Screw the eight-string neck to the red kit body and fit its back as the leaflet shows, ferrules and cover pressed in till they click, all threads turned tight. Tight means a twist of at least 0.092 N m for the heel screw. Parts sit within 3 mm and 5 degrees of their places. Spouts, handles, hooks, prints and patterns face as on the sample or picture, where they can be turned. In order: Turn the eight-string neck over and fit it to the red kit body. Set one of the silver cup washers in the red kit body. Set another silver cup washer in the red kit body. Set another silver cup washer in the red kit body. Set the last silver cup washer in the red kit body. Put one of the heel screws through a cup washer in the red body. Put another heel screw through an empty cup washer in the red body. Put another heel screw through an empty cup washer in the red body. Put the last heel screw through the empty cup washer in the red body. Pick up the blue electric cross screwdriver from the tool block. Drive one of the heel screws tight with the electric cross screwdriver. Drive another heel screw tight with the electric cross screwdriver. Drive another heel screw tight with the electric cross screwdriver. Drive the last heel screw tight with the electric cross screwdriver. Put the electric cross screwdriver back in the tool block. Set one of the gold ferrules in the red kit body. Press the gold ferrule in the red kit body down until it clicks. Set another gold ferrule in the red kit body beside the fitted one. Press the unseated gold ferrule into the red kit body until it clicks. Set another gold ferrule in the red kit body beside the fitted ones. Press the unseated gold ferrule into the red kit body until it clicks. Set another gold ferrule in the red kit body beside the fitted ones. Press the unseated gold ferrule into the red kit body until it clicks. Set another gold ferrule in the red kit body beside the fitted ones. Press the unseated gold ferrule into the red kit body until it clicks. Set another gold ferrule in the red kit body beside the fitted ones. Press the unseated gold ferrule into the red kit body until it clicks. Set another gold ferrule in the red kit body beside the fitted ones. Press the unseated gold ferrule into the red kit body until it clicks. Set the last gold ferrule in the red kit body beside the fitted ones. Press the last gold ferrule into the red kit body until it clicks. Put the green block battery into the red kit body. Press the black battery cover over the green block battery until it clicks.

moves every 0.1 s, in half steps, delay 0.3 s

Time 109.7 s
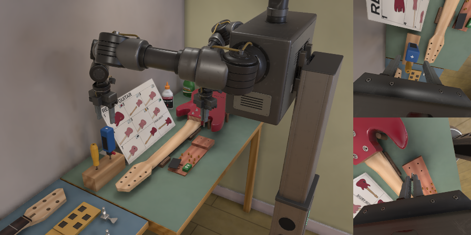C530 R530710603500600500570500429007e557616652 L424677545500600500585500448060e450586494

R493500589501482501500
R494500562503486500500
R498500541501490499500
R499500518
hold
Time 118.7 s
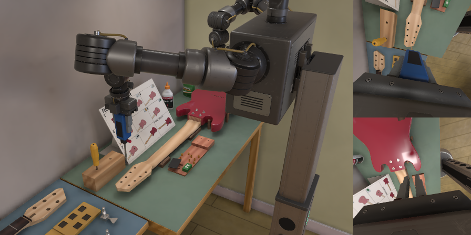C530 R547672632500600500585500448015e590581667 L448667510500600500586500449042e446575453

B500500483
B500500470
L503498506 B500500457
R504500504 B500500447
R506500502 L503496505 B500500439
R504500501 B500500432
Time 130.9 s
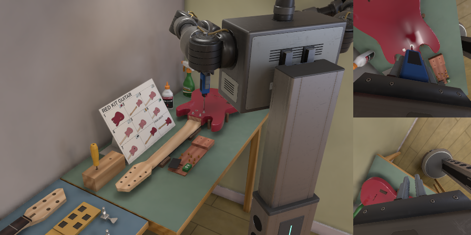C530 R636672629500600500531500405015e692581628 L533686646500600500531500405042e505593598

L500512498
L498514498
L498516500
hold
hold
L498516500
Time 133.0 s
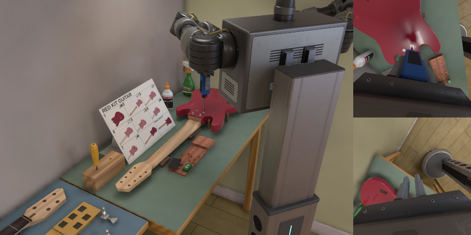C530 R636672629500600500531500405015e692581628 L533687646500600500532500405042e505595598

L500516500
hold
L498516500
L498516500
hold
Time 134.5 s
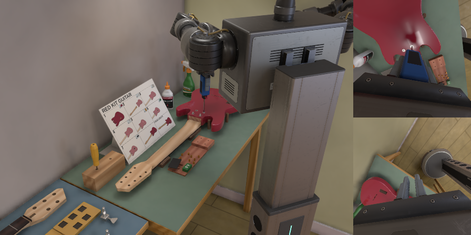C530 R636672629500600500531500405015e692581628 L533688646500600500534500406042e506596598

L498510500
L498508500
L500502498500498500500
L498490500500496500500
L496478500500496500500
L488468497
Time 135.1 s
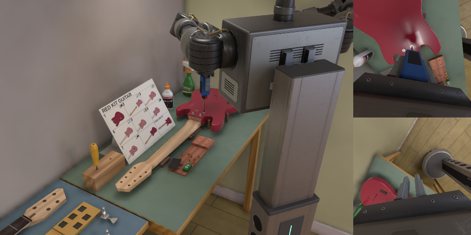C530 R636672629500600500531500405015e692581628 L533688646500600500534500406042e505596598

L481472492500500500500
L467480491500504500500
L455490490
L449498490500504498500
L453500490500506498500
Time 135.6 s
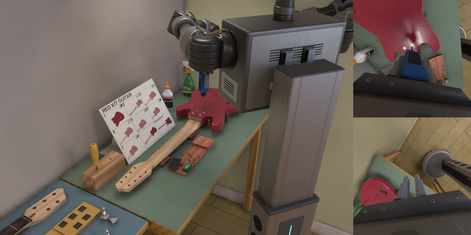C530 R636672630500600500531500405015e692581628 L531684646499600500536500407042e502592597

L462498493
L476498494
L490498497
hold
hold
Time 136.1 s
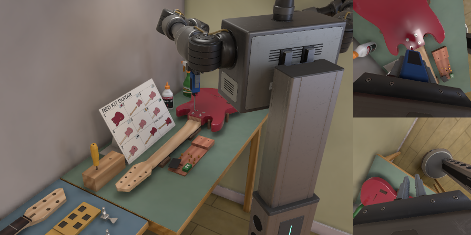C530 R635672630500600500531500405015e692581628 L519683644500600500532500405042e491591595

hold
hold
L498502498
L498506498
L498510498
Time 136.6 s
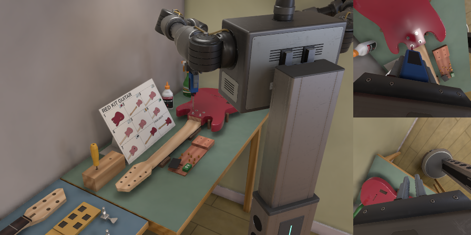C530 R636672629500600500531500405015e692581628 L518683644500600500532500405042e490591594

L500512498
L500508498
L500504498
hold
hold
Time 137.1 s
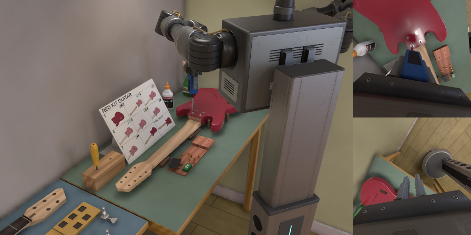C530 R636672629500600500531500405015e692581628 L518685643500600500532500405042e490592594

L500500500
L500506500
L500510500
L498514500
L498514500
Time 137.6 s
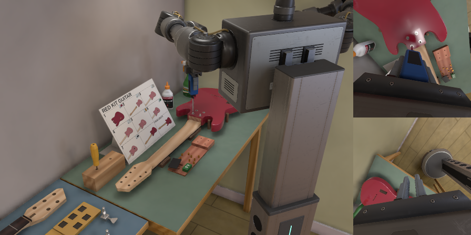C530 R636672629500600500531500405015e692581628 L518686643500600500532500405042e490593594

L498516500
hold
L498516500
hold
hold
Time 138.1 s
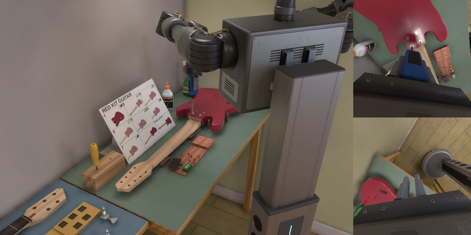C530 R636672629500600500531500405015e692581628 L518686643500600500532500405042e491593594

L498516500
L498516500
hold
hold
L498516500
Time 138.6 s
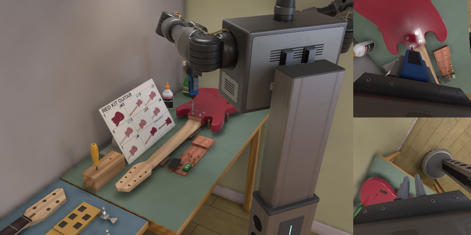C530 R636672629500600500531500405015e692581628 L518686643500600500532500405042e491593594

hold
L498516500
hold
L500516500
hold
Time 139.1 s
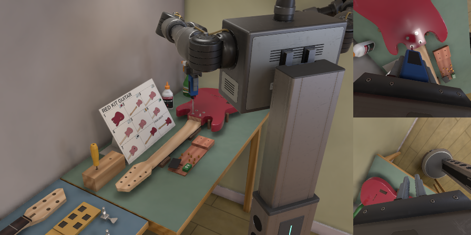C530 R636672629500600500531500405015e692581628 L518687643500600500532500405042e491594594

L498516500
L498516500500502500500
hold
L498516500
L498516500
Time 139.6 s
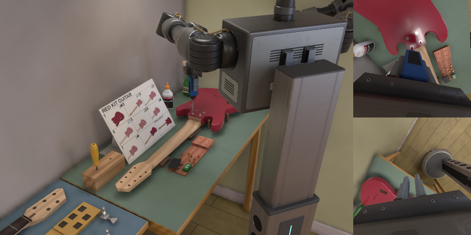C530 R636672629500600500531500405015e692581628 L518687643500600500532500405042e491594594

hold
L498516500
L498516500
hold
L498516500
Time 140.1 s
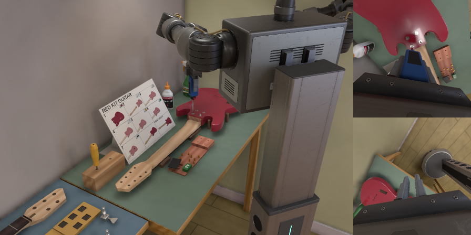C530 R636672629500600500531500405015e692581628 L518688643500600500531500405042e491594595

hold
L498516500
hold
hold
hold
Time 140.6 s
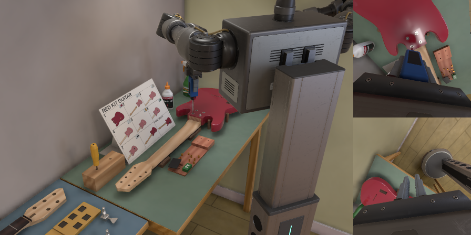C530 R636672629500600500531500405015e692581628 L518688643500600500532500405042e491595595

hold
hold
L498506502500500500500
L498512500
L498508500500500500500
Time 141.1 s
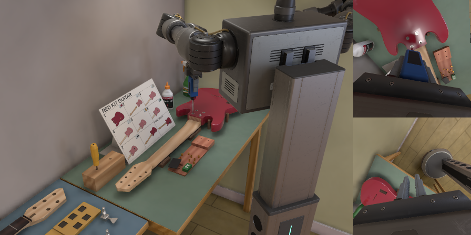C530 R636672629500600500531500405015e692581628 L518688643500600500533500406042e491595595

L498500498500496500500
L500488498
L502476498500496500500
L513468491500500500500
L523472484500502500500
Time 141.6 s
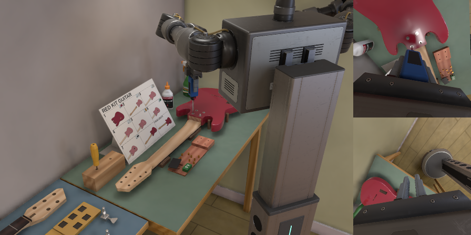C530 R636672629500600500531500405015e692581628 L518688643500600500535500406042e491595594

L534482477500506500500
Re498500500 L538492475500506500500e508486503
L532498481500506500500e510482503
L521500486e508484503
L511500491
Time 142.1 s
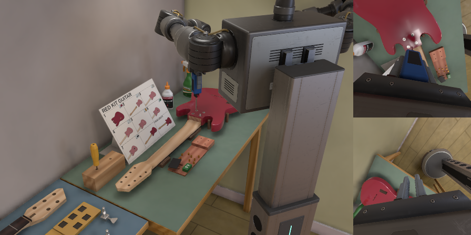C530 R636672629500600500531500405015e692581628 L523683640500600500534500406042e490591594

hold
hold
hold
hold
L500502502
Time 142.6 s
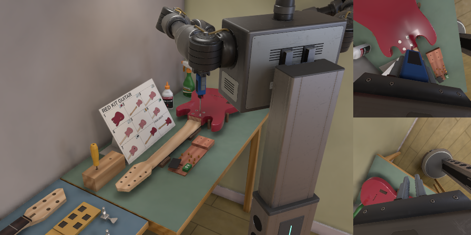C530 R636672629500600500531500405015e691580628 L527683637500600500532500405042e491589595

L502504502
L502508500
L500510500
L500510500
hold
hold
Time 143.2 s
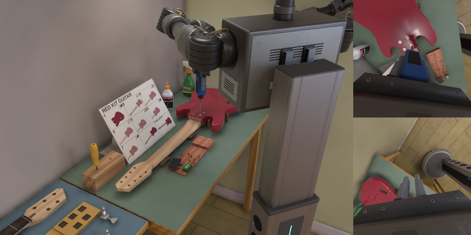C530 R636672629500600500531500405015e691580628 L528684637500600500532500405042e492590595

L500500500
hold
hold
L500502500
L500508500
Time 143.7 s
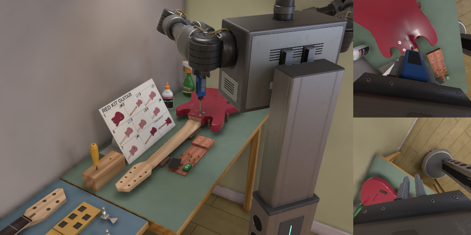C530 R636672629500600500531500405015e691580628 L528686638500600500532500405042e492591595

L500510500
L500514500
hold
hold
L500516500
hold
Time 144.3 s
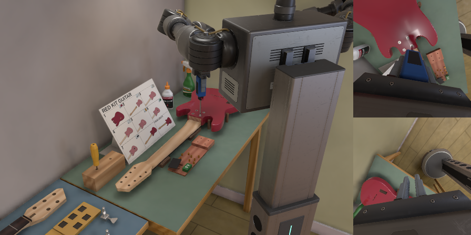C530 R636672629500600500531500405015e691580628 L528686637500600500532500405042e493591595

hold
hold
L498514500
L498514502
L500514500
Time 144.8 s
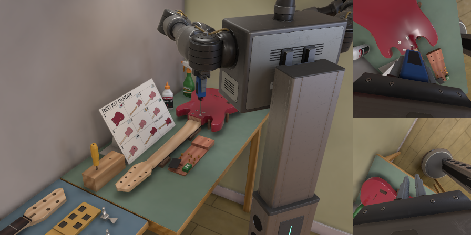C530 R636672629500600500531500405015e691580628 L528686637500600500532500405042e493591595

L500514500
L500514500
hold
L500514500
L500514500
